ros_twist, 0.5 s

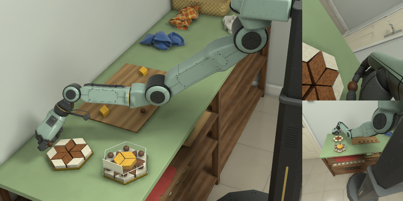R 814 349 846, 43 -6 -90, 15 99 0, 10, tips 23 35 129, 24 75 130, 8 53 80, -13 50 72. Base. Camera -228 1336 1996, 39 -72 -58, -90 -42 -8

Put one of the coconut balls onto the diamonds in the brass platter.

twist: {linear: {x: -0.001, y: 0.002, z: -0.069}, angular: {x: 0.00, y: -0.01, z: 0.00}}
gripper: {position: 0.007}
thumb: {thumb_x: 0.000, thumb_y: 0.000, thumb_z: 0.000}
index: {index_x: 0.000, index_y: 0.000, index_z: 0.000}
middle: {middle_x: 0.000, middle_y: 0.000, middle_z: 0.000}
ring: {ring_x: 0.000, ring_y: 0.000, ring_z: 0.000}
cmd_vel: {linear: {x: 0.000, y: 0.000}, angular: {z: 0.000}}
